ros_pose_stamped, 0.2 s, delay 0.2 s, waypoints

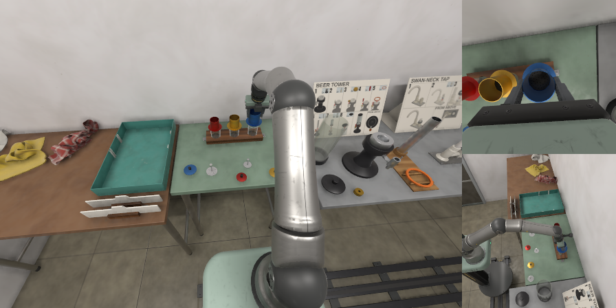R 748 -51 153, 26 -2 -97, -5 -100 0, 59. Base. Camera 10 143 724, 64 -6 -76, -9 -100 0
pose: {position: {x: 0.7479, y: -0.0512, z: 0.1530}, orientation: {x: 0.991, y: -0.027, z: 0.131, w: 0.005}}
gripper: {position: 0.0590}
base: {forward: 0.0000, left: 0.0000, turn_left: 0.000}

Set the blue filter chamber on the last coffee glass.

pose: {position: {x: 0.7470, y: -0.0506, z: 0.1344}, orientation: {x: 0.991, y: -0.027, z: 0.131, w: 0.005}}
gripper: {position: 0.0491}
base: {forward: 0.0000, left: 0.0007, turn_left: 0.000}
